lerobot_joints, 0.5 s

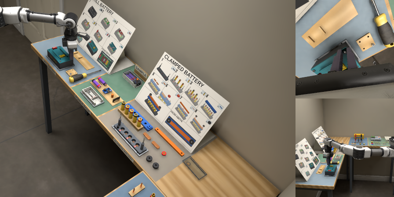R joints -33 96 89 75 -96 -93 160, 849 -47 64, 0 0 -100, -38 -92 0, 13. Torso joints 567. Base. Camera 144 -1223 1111, 56 46 -69, 74 -65 17
{"j1.pos": -33.4, "j2.pos": 96.2, "j3.pos": 88.7, "j4.pos": 75.2, "j5.pos": -95.7, "j6.pos": -92.8, "j7.pos": 160.4, "grip.pos": 11, "t1.pos": 566.7, "forward.pos": 0.0, "left.pos": 0.0, "turn_left.pos": 0.0}

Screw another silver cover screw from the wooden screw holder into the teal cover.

{"j1.pos": -33.3, "j2.pos": 97.7, "j3.pos": 89.2, "j4.pos": 74.9, "j5.pos": -97.3, "j6.pos": -92.8, "j7.pos": 115.7, "grip.pos": 11, "t1.pos": 566.3, "forward.pos": 0.1, "left.pos": -0.1, "turn_left.pos": 0.0}
